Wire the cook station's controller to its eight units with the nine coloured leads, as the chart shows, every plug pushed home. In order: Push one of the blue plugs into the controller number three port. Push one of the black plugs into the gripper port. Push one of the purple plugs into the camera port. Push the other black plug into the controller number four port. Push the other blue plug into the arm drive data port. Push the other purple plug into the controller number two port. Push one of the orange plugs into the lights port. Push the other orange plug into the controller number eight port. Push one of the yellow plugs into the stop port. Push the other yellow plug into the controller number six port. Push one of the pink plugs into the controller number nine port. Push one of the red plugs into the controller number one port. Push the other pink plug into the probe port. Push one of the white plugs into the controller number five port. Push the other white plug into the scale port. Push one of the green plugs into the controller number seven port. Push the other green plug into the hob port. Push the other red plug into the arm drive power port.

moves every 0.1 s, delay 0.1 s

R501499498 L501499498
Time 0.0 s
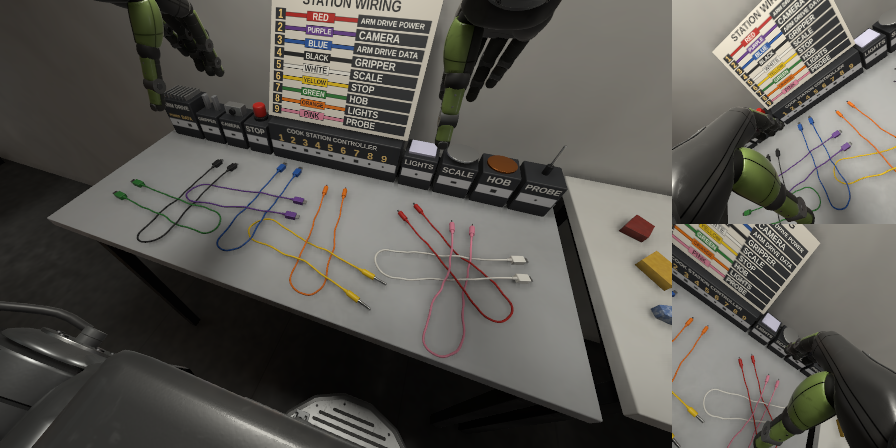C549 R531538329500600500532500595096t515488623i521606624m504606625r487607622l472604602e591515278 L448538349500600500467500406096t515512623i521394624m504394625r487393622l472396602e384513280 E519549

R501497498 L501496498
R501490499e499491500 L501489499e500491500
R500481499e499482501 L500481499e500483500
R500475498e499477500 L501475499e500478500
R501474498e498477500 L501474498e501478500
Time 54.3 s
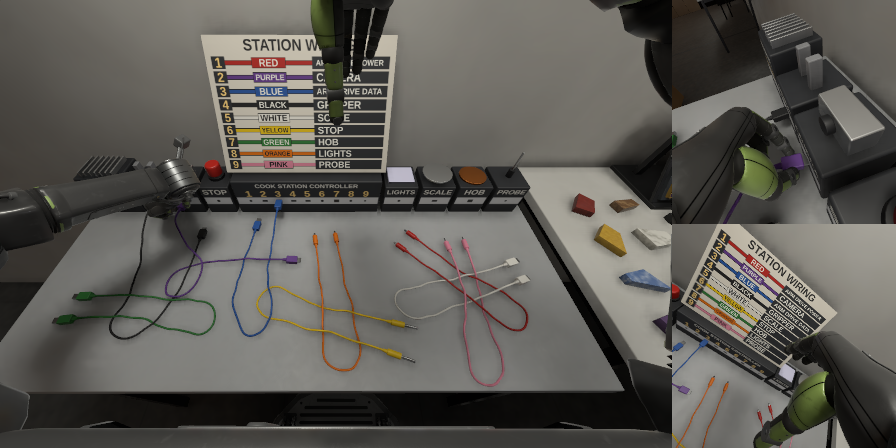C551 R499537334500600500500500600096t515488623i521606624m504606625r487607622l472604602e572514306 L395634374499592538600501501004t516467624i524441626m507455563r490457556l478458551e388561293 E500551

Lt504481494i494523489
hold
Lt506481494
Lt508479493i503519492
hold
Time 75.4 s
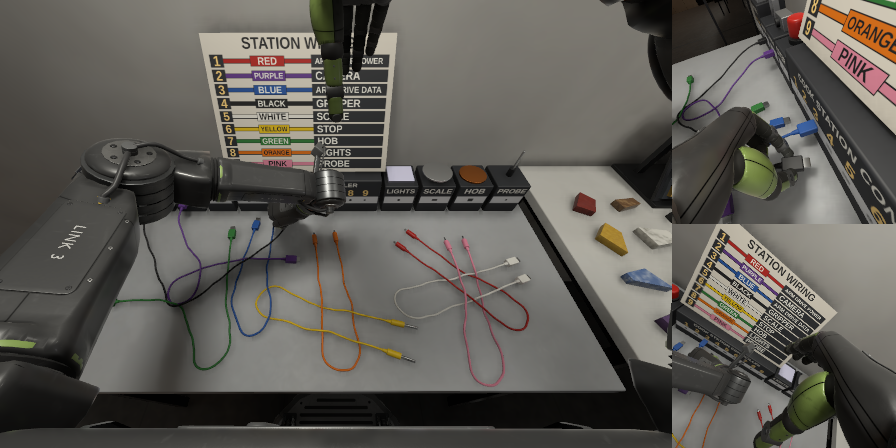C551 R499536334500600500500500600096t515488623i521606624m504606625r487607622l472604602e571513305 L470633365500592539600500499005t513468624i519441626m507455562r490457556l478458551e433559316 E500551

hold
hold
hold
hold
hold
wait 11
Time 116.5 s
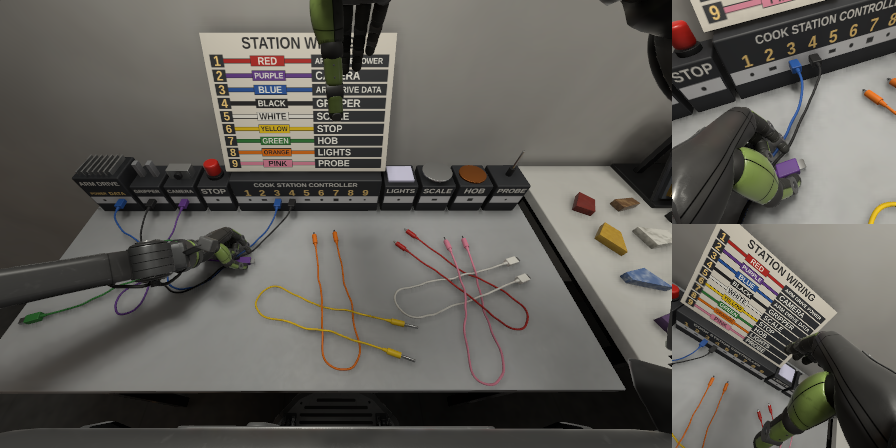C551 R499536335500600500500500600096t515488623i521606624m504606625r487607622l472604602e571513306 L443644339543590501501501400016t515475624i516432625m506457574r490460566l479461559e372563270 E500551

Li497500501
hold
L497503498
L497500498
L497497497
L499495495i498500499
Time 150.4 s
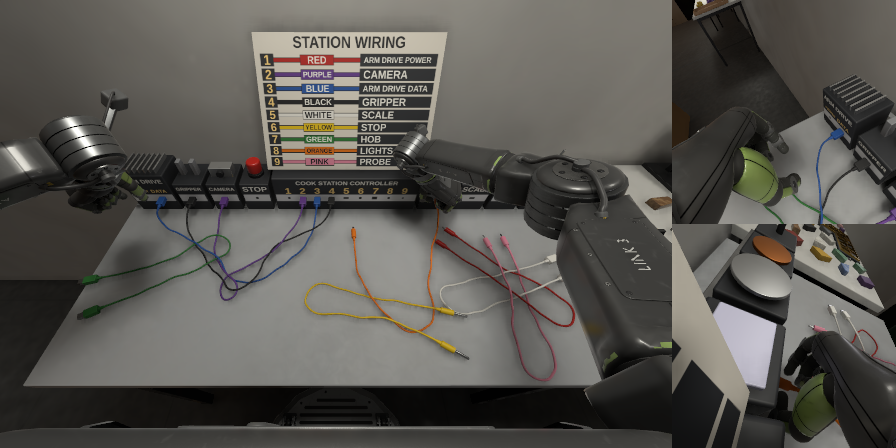C551 R568635377504599516598500480011t517528606i518566608m507544574r490541565l478540558e579563312 L396597347503594534600500491016t515475624i515431625m507456574r490460565l479461559e371548268 E500551

R503495479507489499500l501499501
R503497481506490500500
R502498485504492500500
R502498490502495500500
R501499495501498500500
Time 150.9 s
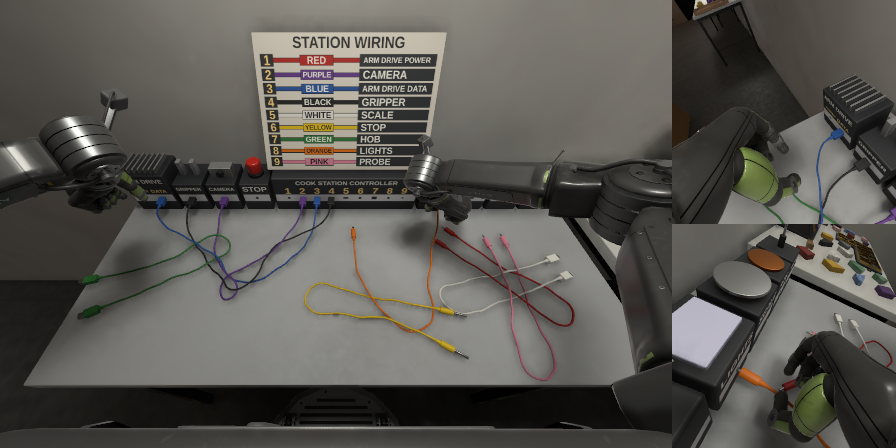C551 R568632368501596528600500498011t517528606i518566608m507544574r490540566l479539560e594559306 L396596347503594534600500491016t515475624i515431625m507456574r490460565l479461559e371548269 E500551

hold
hold
hold
R501500505
R502501511
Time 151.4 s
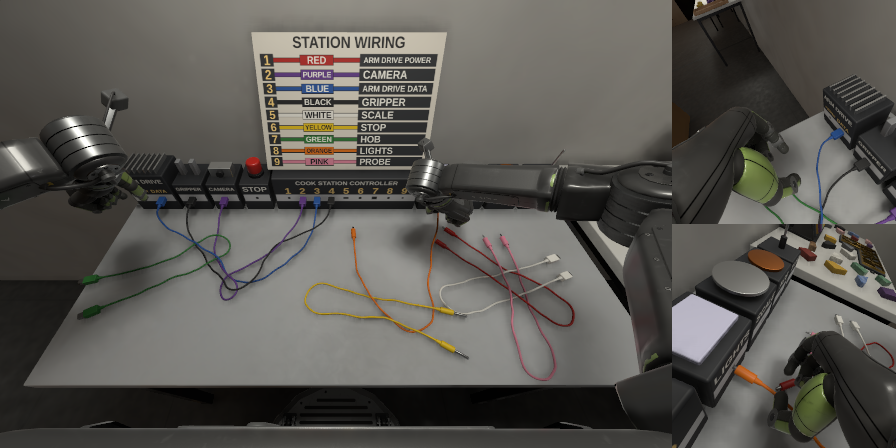C551 R569632367501596529600499500011t517528606i518566608m507544574r490540566l479539560e595558305 L396597347503594534600500491016t515475624i515431625m507456574r490460565l479461559e371548269 E500551

R502502516
R503503518
R502506517
R502509513
R501509508
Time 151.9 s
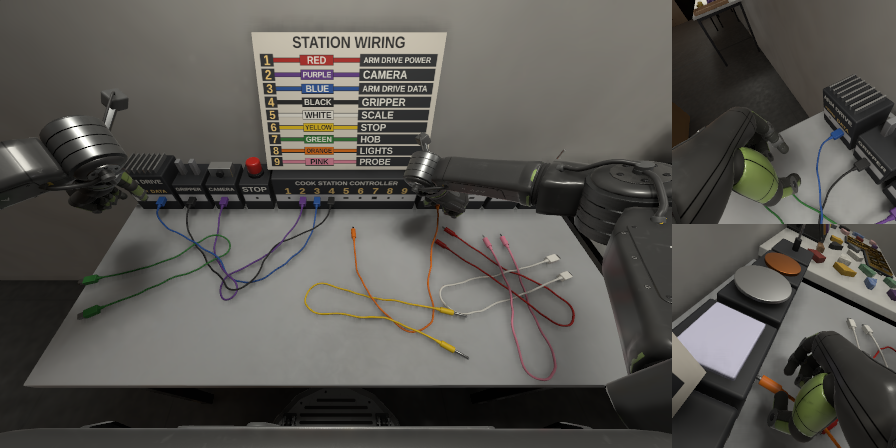C551 R569635376501596529600500499011t517528606i518566608m507544574r490540566l479539560e590560307 L396597347503594534600500491016t515475624i515431625m507456574r490460565l479461559e371548269 E500551

R502506503
R501503500
hold
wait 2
Rt500505500i500495500
hold
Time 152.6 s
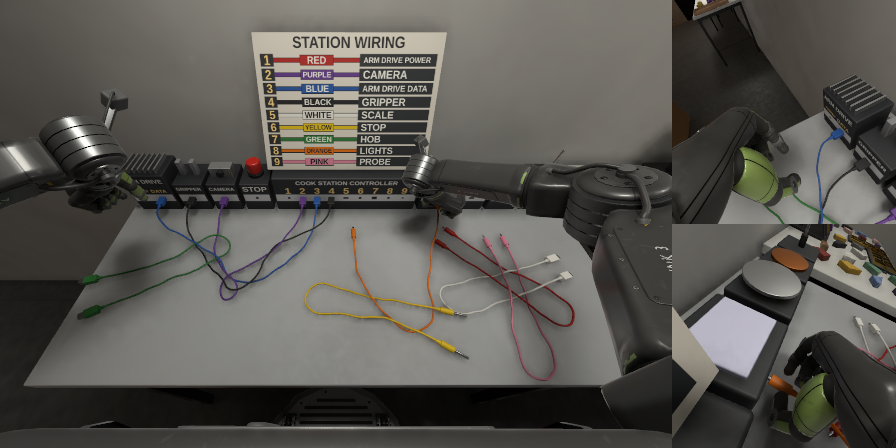C551 R570638377501596529600500500011t517528606i518566608m507544574r490540566l479539560e588562308 L396597347503594534600500491016t515475624i515431625m507456574r490460565l479461559e371548269 E500551

Ri500495500
Rt500497500i501495500
Ri501495500
Rt500497500i501495500
Ri500495500
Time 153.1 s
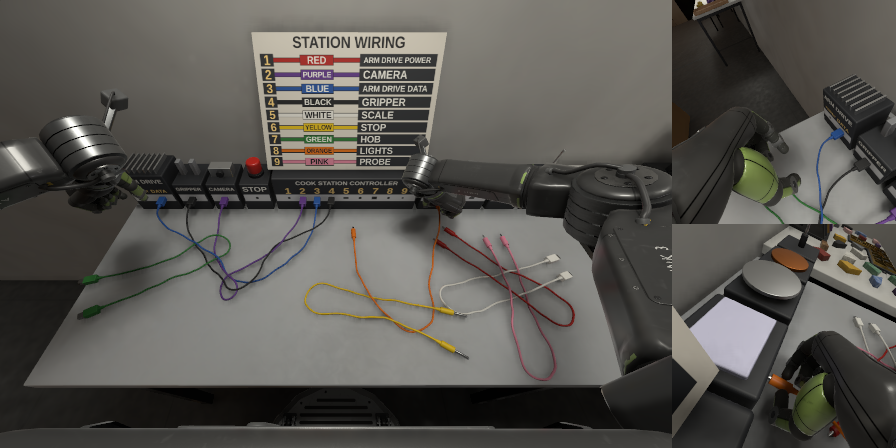C551 R570638377501596529600500500006t517530606i519558608m507544574r490540566l479539560e588562308 L396597347503594534600500491016t515475624i515431625m507456574r490460565l479461559e371548269 E500551

Rt500501500i500498499
Rt501507497i501495496m500500499r500500498l500500498
Rt501513494i502490492m500500497r500500497l500500497
Rt502516492i503486490l501500497
Rt501513493m500500497r500500497l501501497
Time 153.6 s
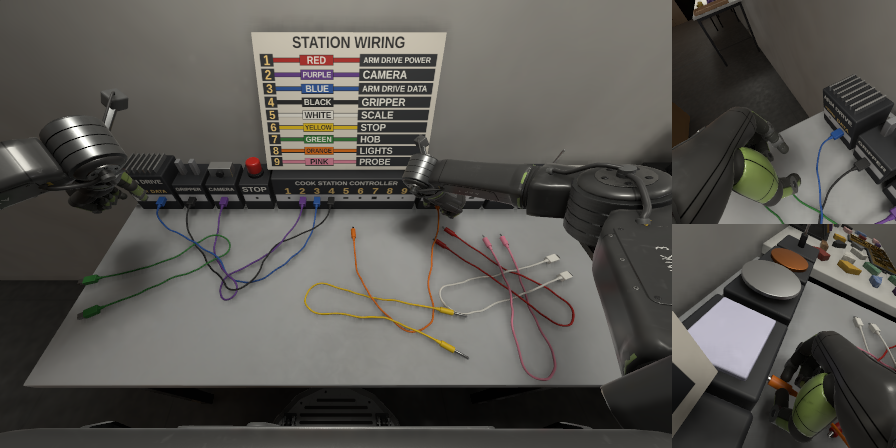C551 R570638377501596529600499499002t518533606i520556608m507544572r490540564l479539558e588562308 L396597347503594534600500491016t515475624i515431625m507456574r490460565l479461559e371548269 E500551

Rt502514493i500482488m500500497r500500497
Rm500500497r500500497l500500498
Rm500500497r500500497l500500498
Rt503514491m500500497l500500498
Rt502515491m500500497r500501497l500501498
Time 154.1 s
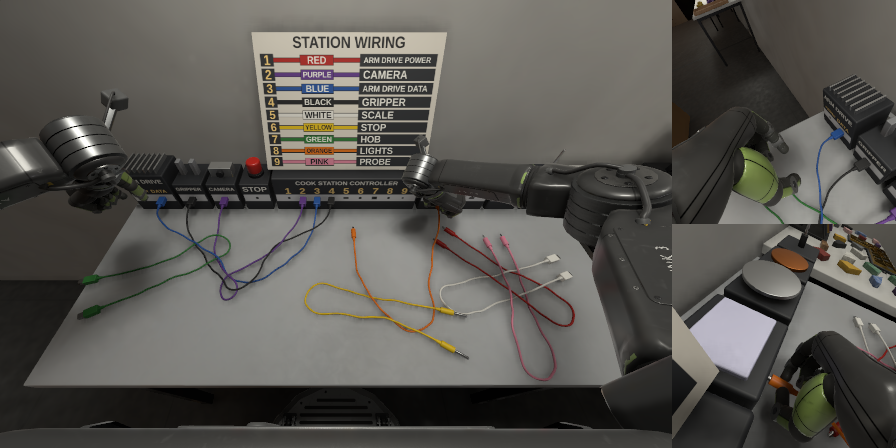C551 R570638377501596529600500499001t517534607i519556609m507544568r490540560l479540554e588562308 L396597347503594534600500491016t515475624i515431625m507456574r490460565l479461559e371548269 E500551

hold
Rm500501498l500501499
Rm500501498r499501499l500501499
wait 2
Rt501508496i502490494
Rt501500500i500499500m500500501r501500500
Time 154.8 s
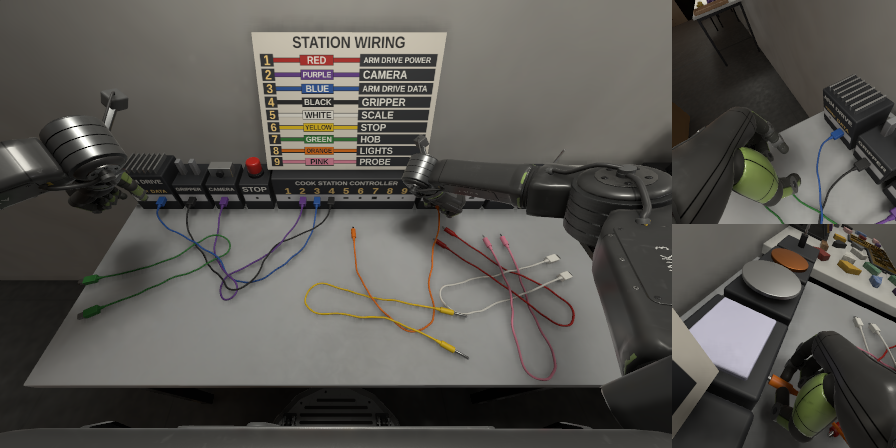C551 R570638377501596529600500499001t517534607i519556609m507545563r490542557l478541551e588562308 L396597347503594534600500491016t515475624i515431625m507456574r490460565l479461559e371548269 E500551

Rt500498500i500502500
Rt500495501i499504499
Rt500493499i499510499m500499503r500499502l500499501
Rt500495500m500499505r500497503l501497503
Rt500500499i499504500m500500506r499499506l500498505
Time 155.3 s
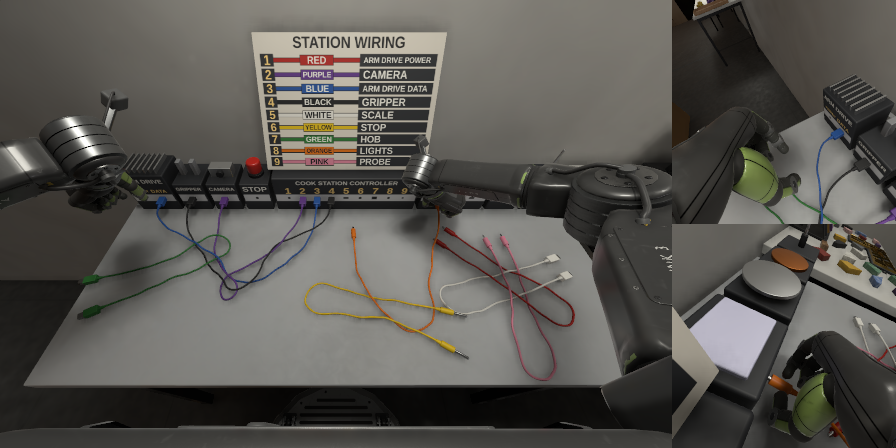C551 R570638377501596529600500500011t518528606i518563608m507544566r491541558l478541552e588562308 L396597347503594534600500491016t515475624i515431625m507456574r490460565l479461559e371548269 E500551

Rm499500506r499500504l500499503
Rt500502500i500499500m499500505r500500503l500500502
Rr500500502l501500502
R500500499503500500500m500500502r500500502
R500501499508500500500r500500502l500500502
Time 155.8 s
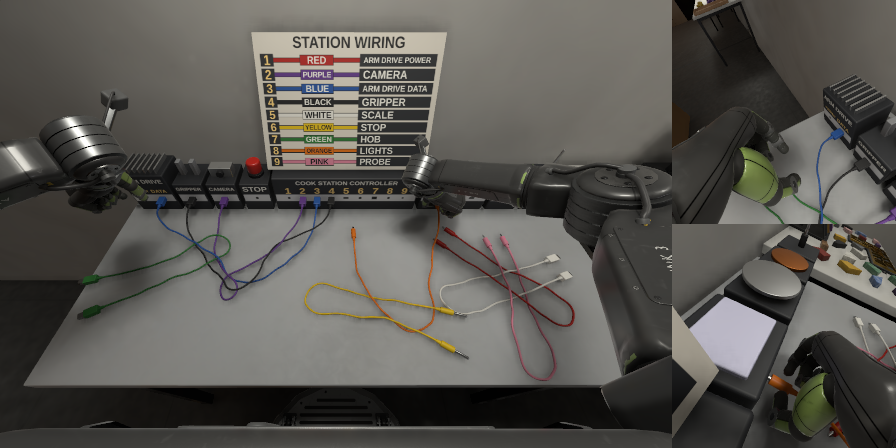C551 R569638378501596530600500500010t518529606i518565608m506544573r490540563l479539557e588562308 L396597347503594534600500491016t515475624i515431625m507456574r490460565l479461559e371548269 E500551

R500503499511500500500r500500502l500500502
R499504499511500501500
R499503499509500501500
hold
hold
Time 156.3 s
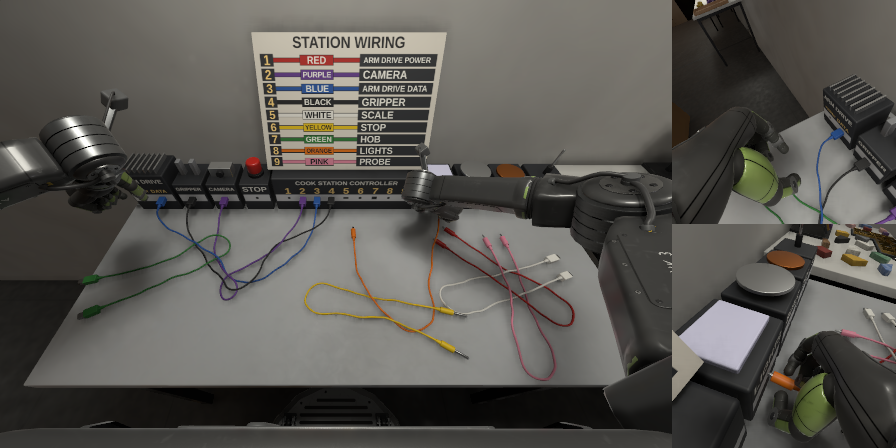C551 R569639378500589545600500499010t517529606i518565608m506544574r490540566l479539559e590564307 L396597347503594534600500491016t515475624i515431625m507456574r490460565l479461559e371548269 E500551

R501499499
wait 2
Rt500505500i501495500
hold
Ri500495500
Ri500495500
Rt500501500i500499500
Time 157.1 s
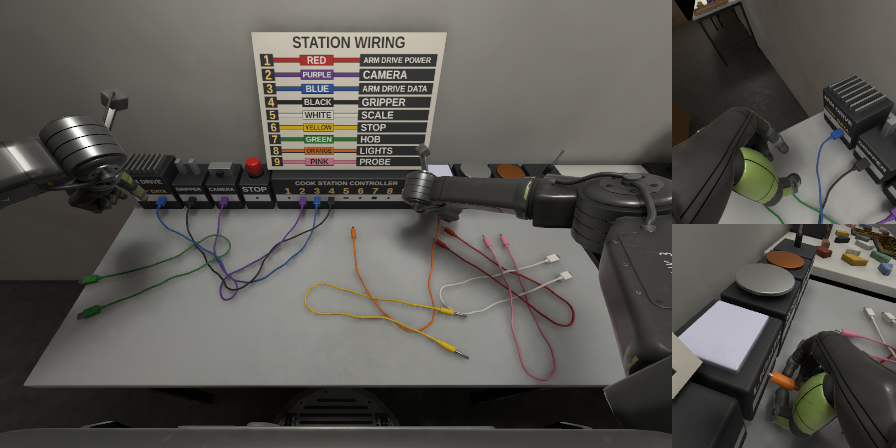C551 R569639378500589545600500499003t517534607i518560608m506544574r490540566l479539559e590564307 L396597347503594534600500491016t515475624i515431625m507456574r490460565l479461559e371548269 E500551

Rt500497500i500499499
Rt501504497i502493496m500500499r500501499l500500499
Rt501511494i502487493m500500497r500500497l501500497
Rt502515491i503484490m500500497
Rt501514492i503486491m500500497r500500497l501501497
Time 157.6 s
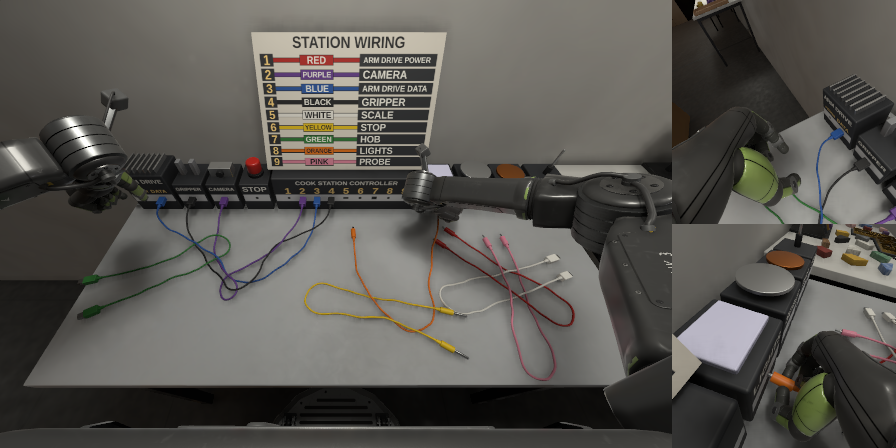C551 R569640378500589545600500499001t518535605i518557607m506544572r490540564l479539557e590564307 L396597347503594534600500491016t515475624i515431625m507456574r490460565l479461559e371548269 E500551

Rt501515492i503485491m500500497r500500497l501501497
Rm500500497r500500497
Ri503484491m500500497r500500497l500500498
Rm500500497r500501497l500500498
hold
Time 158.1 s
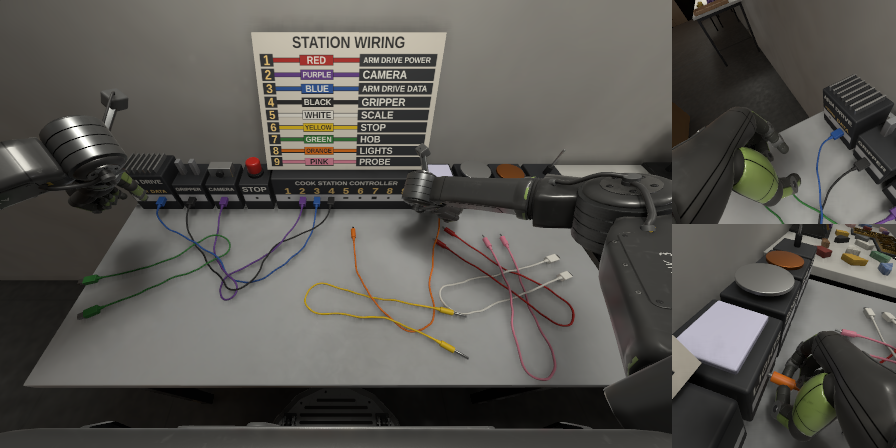C551 R569639378500589545600500499000t518536605i518557608m506544567r490540559l479540553e590564307 L396596347503594534600500491016t515475624i515431625m507456574r490460565l479461559e371548269 E500551

Rm500500497r500501498l500501498
hold
hold
R501497499496500500500t502514493i504484490m500501499r499501499l500501499
R501496499491500500500
R501495499488500500500
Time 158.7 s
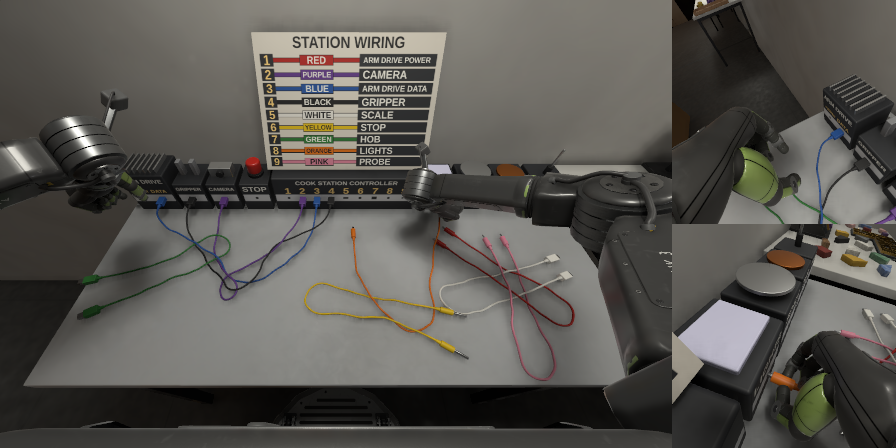C551 R569639378500591541600500499000t518536605i518557608m506544563r490542556l479541551e590564307 L396596347503594534600500491016t515475624i515431625m507456574r490460565l479461559e371548269 E500551

R502495500489499500500
R502497501493499500500
R501498502
R501498502500501500500
R501498503501502500500
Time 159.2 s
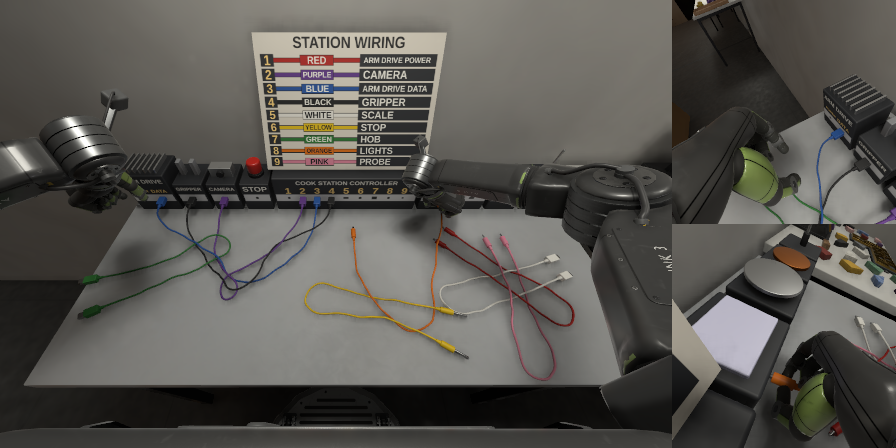C551 R569638378500596529600500500000t517536605i518557608m506545563r490542556l478542551e587563309 L396596347503594534600500491016t515475624i515431625m507456574r490460565l479461559e371548269 E500551

R501499503
hold
hold
R500498504500501500500
R500498505500502500500
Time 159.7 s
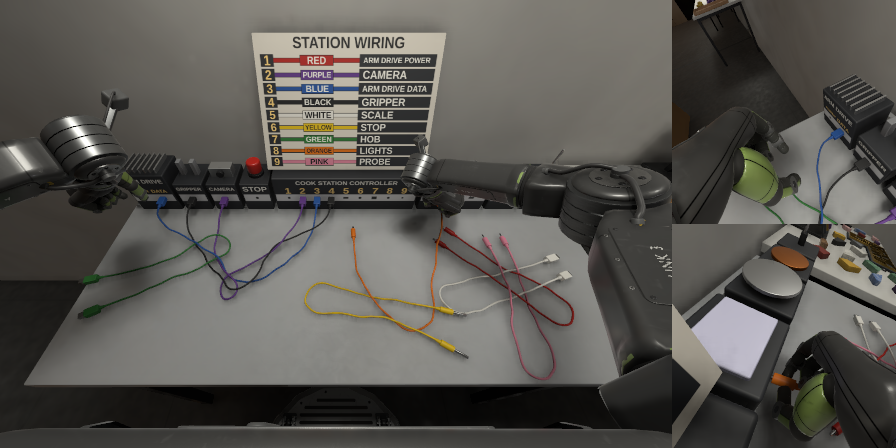C551 R569638379500596529600500498000t516536605i518557608m506545563r490542556l478542551e587563309 L396597347503594534600500491016t515475624i515431625m507456574r490460565l479461559e371548269 E500551

R500498506501503500500
R500498507501503500500
hold
hold
hold
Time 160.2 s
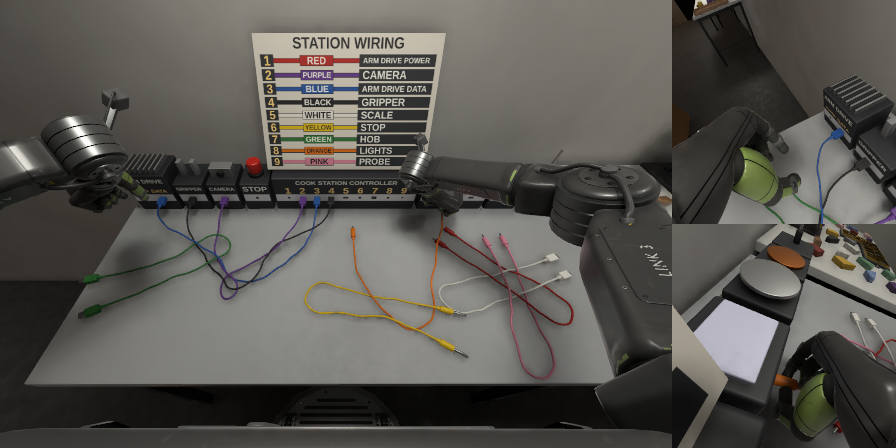C551 R569638380502596529600500494000t515536605i518557608m506545563r490542556l478542551e584564311 L396596348503594534600500491016t515475624i515431625m507456574r490460565l479461559e371548270 E500551

hold
hold
hold
hold
R499498505
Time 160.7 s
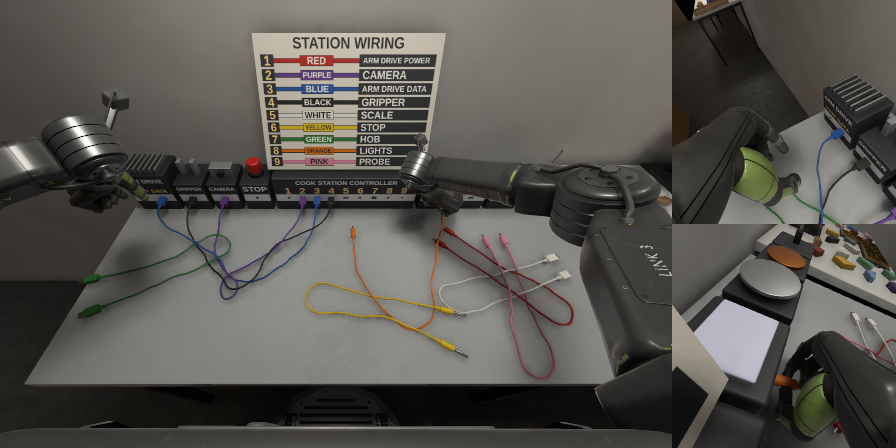C551 R569638380502596529600500494000t515536605i518557608m506545563r490542556l478542551e584564311 L396596348503594534600500491016t515475624i515431625m507456574r490460565l479461559e371548270 E500551

hold
hold
Rt506513493i504484489r500501499
hold
hold
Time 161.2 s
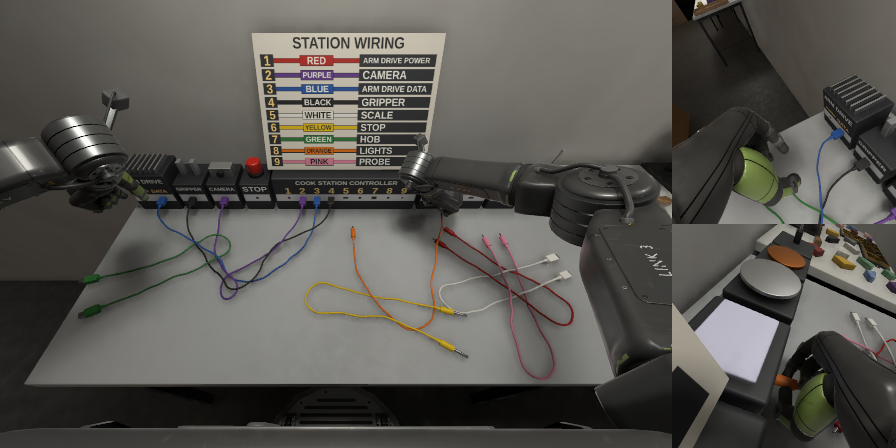C551 R569638380502596529600500494000t515536605i518557608m506545563r490542556l478542551e584564311 L396596348503594534600500491016t515475624i515431625m507456574r490460565l479461559e371548270 E500551

hold
hold
hold
hold
hold
